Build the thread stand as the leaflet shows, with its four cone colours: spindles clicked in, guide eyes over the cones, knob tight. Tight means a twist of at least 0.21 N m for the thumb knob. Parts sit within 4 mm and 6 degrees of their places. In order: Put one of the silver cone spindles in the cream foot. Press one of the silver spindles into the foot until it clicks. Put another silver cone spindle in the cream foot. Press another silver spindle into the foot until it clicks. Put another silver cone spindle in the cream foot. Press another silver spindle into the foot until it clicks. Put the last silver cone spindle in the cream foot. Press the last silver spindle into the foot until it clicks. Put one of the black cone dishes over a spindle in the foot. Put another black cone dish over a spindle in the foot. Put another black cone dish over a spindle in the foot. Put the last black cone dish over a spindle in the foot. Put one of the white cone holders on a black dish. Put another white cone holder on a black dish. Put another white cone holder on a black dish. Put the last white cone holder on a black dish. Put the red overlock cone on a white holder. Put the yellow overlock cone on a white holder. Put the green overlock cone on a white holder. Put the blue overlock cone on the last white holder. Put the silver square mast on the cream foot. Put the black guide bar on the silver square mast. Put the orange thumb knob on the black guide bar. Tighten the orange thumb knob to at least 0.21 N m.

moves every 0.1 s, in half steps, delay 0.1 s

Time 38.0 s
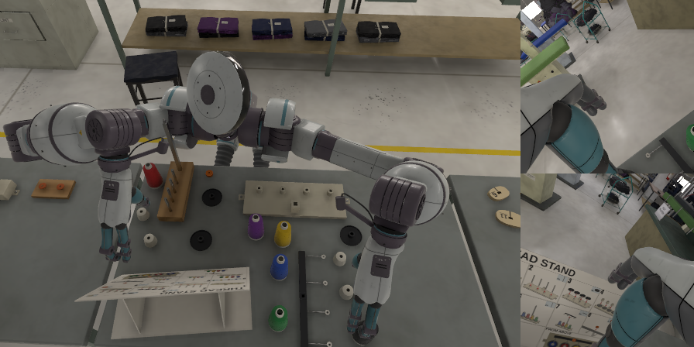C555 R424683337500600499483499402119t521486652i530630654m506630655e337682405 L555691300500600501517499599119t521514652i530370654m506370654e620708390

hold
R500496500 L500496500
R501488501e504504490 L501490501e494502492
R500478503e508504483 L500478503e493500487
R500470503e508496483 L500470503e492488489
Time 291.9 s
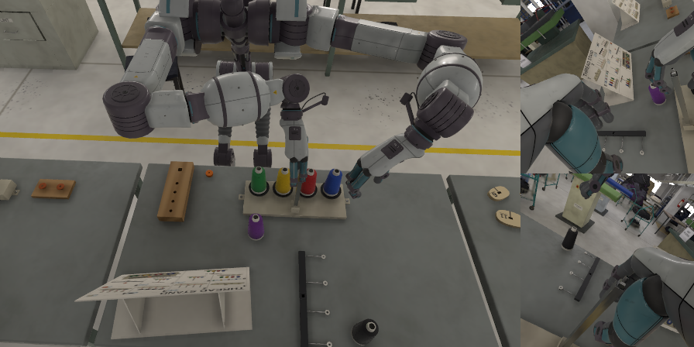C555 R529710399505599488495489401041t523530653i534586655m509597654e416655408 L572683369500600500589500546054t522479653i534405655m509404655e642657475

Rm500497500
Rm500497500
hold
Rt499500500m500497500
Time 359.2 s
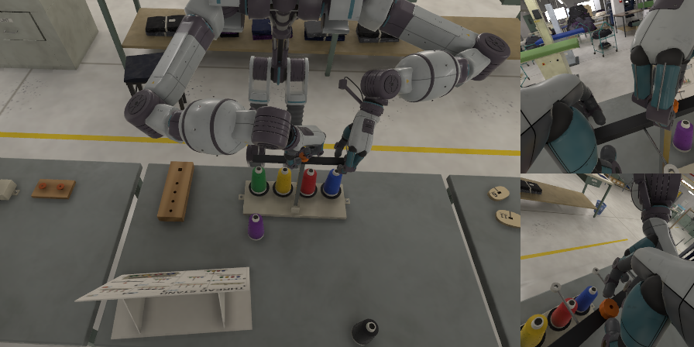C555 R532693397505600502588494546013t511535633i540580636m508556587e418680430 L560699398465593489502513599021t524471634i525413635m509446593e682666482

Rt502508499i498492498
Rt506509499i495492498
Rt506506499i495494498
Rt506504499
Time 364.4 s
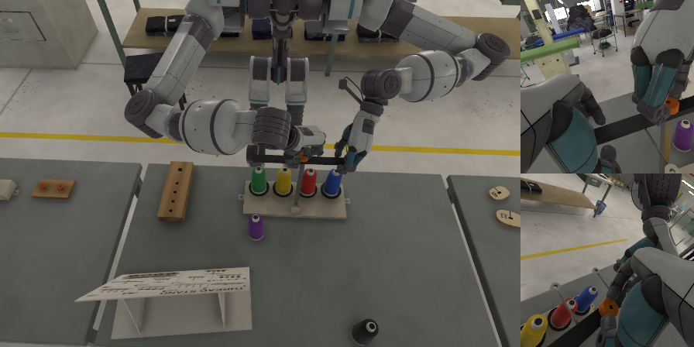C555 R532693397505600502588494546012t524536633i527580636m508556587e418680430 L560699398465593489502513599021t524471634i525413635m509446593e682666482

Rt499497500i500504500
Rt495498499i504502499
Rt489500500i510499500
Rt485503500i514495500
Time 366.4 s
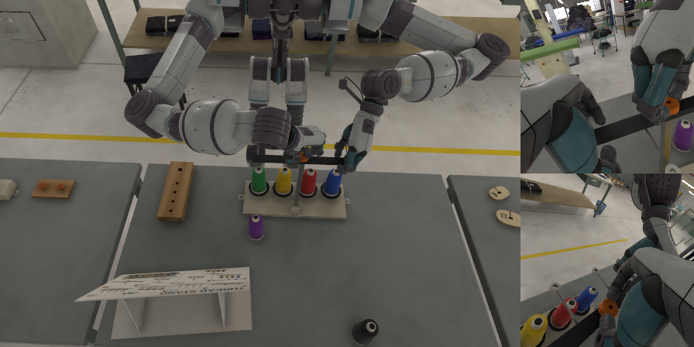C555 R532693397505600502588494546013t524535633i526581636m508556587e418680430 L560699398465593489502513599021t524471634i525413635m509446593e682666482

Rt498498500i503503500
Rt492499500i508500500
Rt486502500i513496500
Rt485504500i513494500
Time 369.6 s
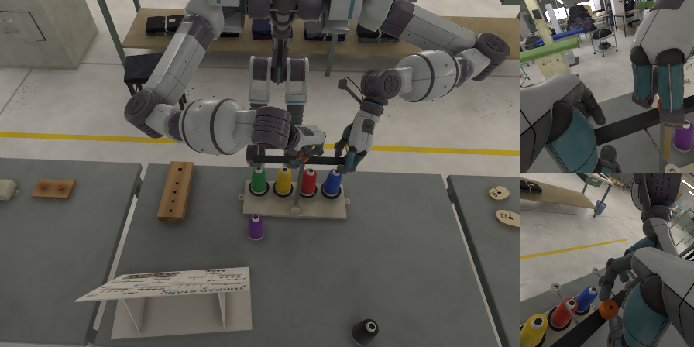C555 R532693398505600502588494546006t511540633i538575636m508556587e418680430 L560699398465593489502513599021t524471634i525413635m509446593e682666482

Rt510504498i493496497
Rt510504497i494496497
Rt509505497i495495497
Rt507505497i496494497
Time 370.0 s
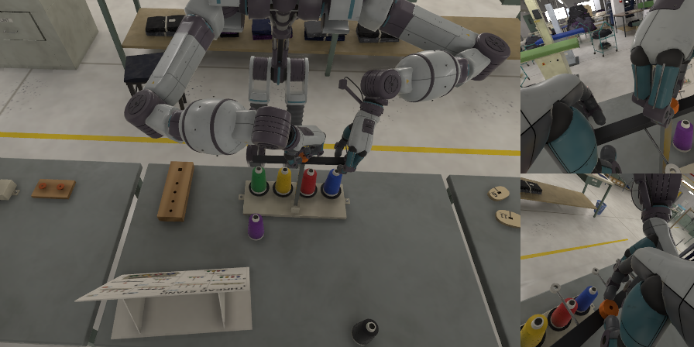C555 R532693398505600502588494546011t520537633i530580636m508556587e418680430 L560699398465593489502513599021t524471634i525413635m509446593e682666482

Rt503498500i497500500
Rt502497500i499503500
Rt501497500i500504500
Rt497498499i503502499
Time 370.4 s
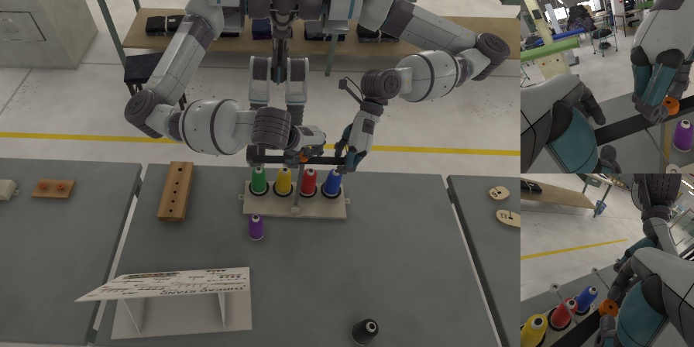C555 R532693398505600502588494546015t524534633i526582636m508556587e418680430 L560699398465593489502513599021t524471634i525413635m509446593e682666482

Rt490500500i509499500
Rt485502500i513496500
Rt486505500i513494500
Rt492506500i507494500
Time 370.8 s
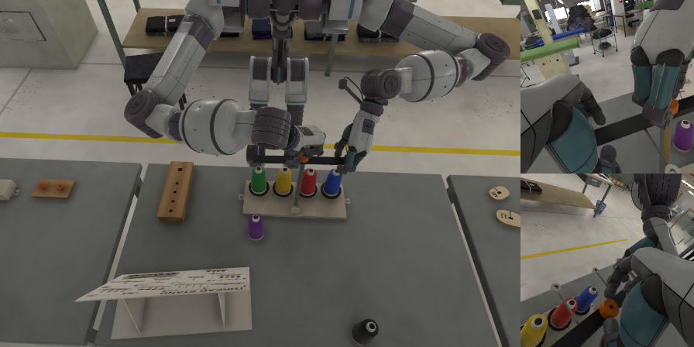C555 R532693397505600502588494546014t512534633i538581636m508556587e418680430 L560699398465593489502513599021t524471634i525413635m509446593e682666482

Rt500507500i500493499
Rt505509499i495491498
Rt506508498i495492497
Rt506505499i496495498
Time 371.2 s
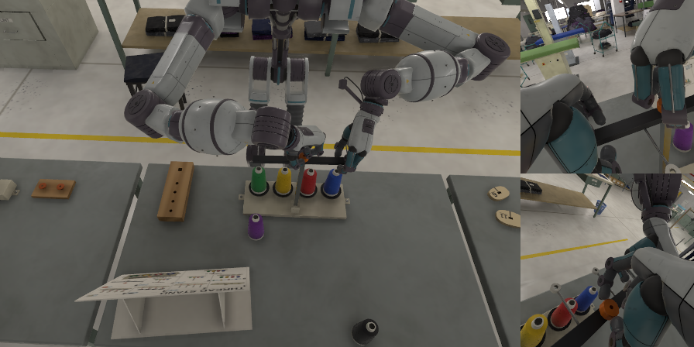C555 R532693398505600502589494546004t509541633i540574635m508556587e418680430 L560699398465593489502513599021t524471634i525413635m509446593e682666482

Rt507504499i496495498
Rt508503498i495496497
Rt509503498i494496497
Rt510503498i493496497
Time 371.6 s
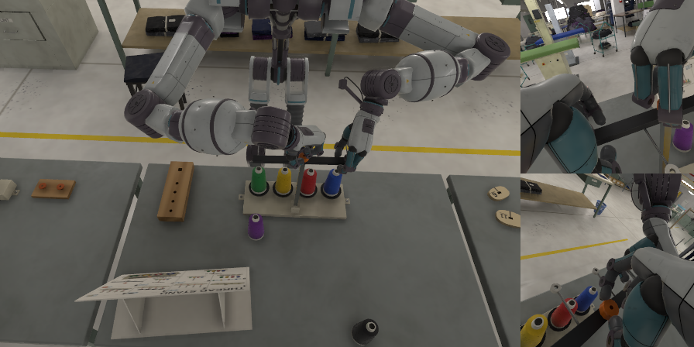C555 R532693398505600502588494546007t513539633i538576636m508556587e418680430 L560699398465593489502513599021t524471634i525413635m509446593e682666482

Rt510504498i493496497
Rt509505497i493495497
Rt508505497i495494497
hold
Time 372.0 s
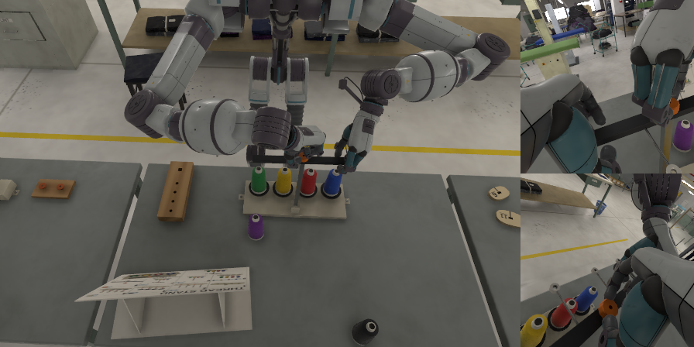C555 R532693397505600502588494546011t522536633i529580636m508556587e418680430 L560699398465593489502513599021t524471634i525413635m509446593e682666482

Rt502498499i499502499
Rt500497499i500505499
Rt498497500i502504500
R500500500t492499500i506501500
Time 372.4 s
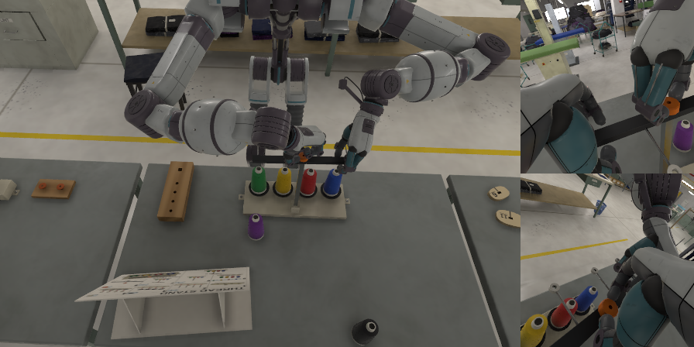C555 R532693397505600502588494546016t525534633i527583635m508556587e418680430 L560699398465593489502513599021t524471634i525413635m509446593e682666482

Rt487501500i512497500
Rt485504500i514494500
Rt489505500i509494500
Rt496507500i502493499
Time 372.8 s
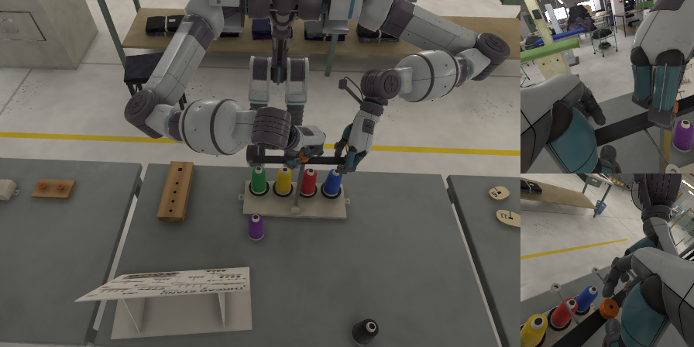C555 R532693397505600502588494546012t510535633i541580636m508556587e418680430 L560699398465593489502513599021t524471634i525413635m509446593e682666482

Rt503508499i496492498
Rt507509499i495491498
Rt507505499i496494498
Ri496495498
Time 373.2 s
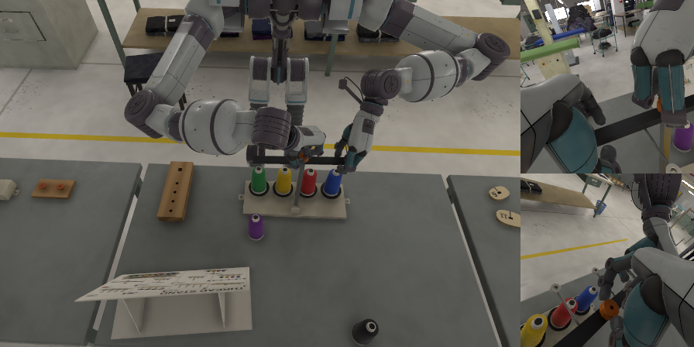C555 R532693397505600502589494546003t509541633i540574635m508556587e418680430 L560699398465593489502513599021t524471634i525413635m509446593e682666482

Rt507503498i495496497
Rt508503498i494497497
Rt509503498i493497497
Rt510504498i493496497
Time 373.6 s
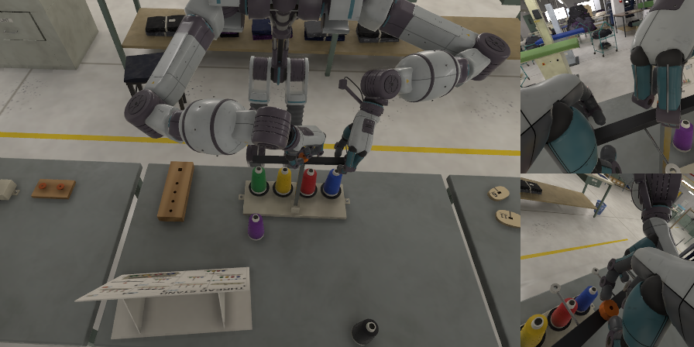C555 R532693397505600502588494546008t513538633i536576636m508556587e418680430 L560699398465593489502513599021t524471634i525413635m509446593e682666482

Rt510505497i494495497
Rt509505497i494494497
Rt507505497
Rt503498500i498500500
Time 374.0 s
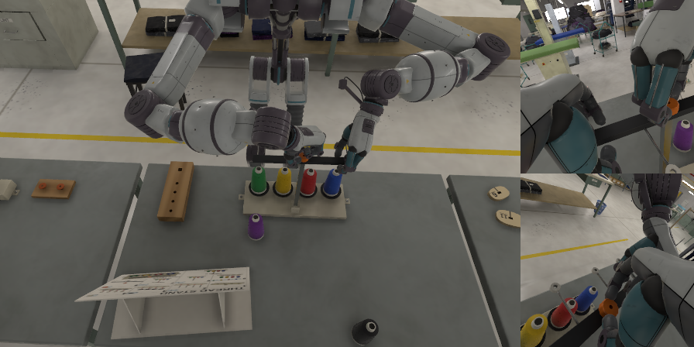C555 R532693397505600502588494546011t523536633i527580636m508556587e418680430 L560699398465593489502513599021t524471634i525413635m509446593e682666482

Rt501497500i500503500
Rt499497500i501504500
Rt495498499i504502499
Rt489500500i510499500
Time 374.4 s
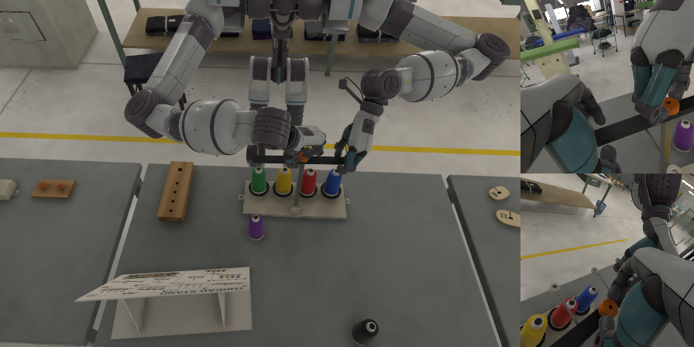C555 R532693398505600502588494546017t524533633i527583636m508556587e418680430 L560699398465593489502513599021t524471634i525413635m509446593e682666482

Rt485503500i514495500
Rt487505500i512494500
Rt494506500i505493499
Rt501508499i499493498
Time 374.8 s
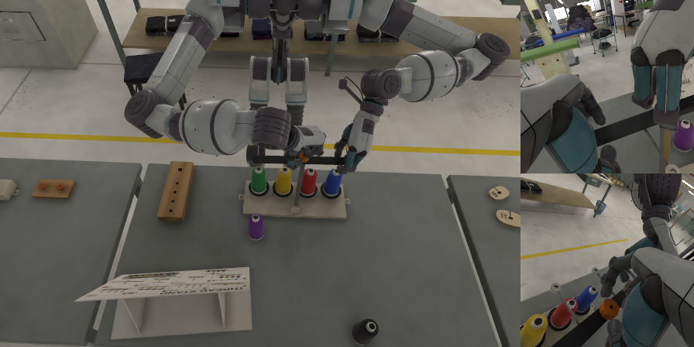C555 R532693397505600502588494546011t508536633i542578636m508556587e418680430 L560699398465593489502513599021t524471634i525413635m509446593e682666482

Rt505509499i495491498
Rt506506499i495493498
Rt506504499i496495498
Rt507504499i495496498
